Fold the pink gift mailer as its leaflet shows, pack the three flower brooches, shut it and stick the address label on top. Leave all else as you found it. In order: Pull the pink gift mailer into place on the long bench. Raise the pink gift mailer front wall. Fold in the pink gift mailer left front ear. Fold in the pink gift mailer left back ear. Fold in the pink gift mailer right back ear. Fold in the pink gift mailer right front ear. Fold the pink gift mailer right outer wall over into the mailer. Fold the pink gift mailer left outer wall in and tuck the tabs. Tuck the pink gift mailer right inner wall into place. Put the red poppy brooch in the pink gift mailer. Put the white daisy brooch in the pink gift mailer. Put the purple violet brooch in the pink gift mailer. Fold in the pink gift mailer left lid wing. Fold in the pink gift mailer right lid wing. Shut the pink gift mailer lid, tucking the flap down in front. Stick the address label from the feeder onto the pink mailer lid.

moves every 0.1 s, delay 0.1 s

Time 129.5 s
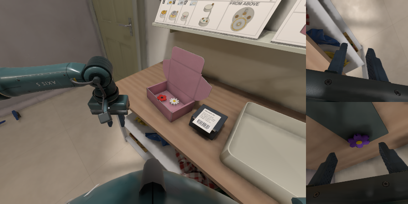C543 R722602259553583517469500595078e631552207 L467593313498600500400498500035e396541294 E500543

hold
R508506503501500497500
R517512506502500493500
R521515508503500492500
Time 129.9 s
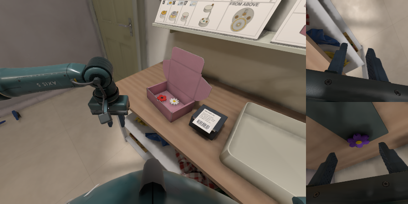C543 R724604259555582518469500595078e631552208 L467593313498600500400498500035e396541294 E500543

R521516508503499492497
R516515506502499494500
R510514503501500497497
R507514502
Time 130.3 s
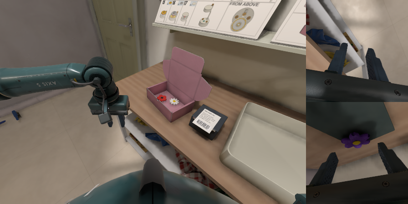C543 R732610262563575521469500595075e633553215 L467593313498600500400498500035e396541294 E500543

R506512502
R503507501
hold
R500500500
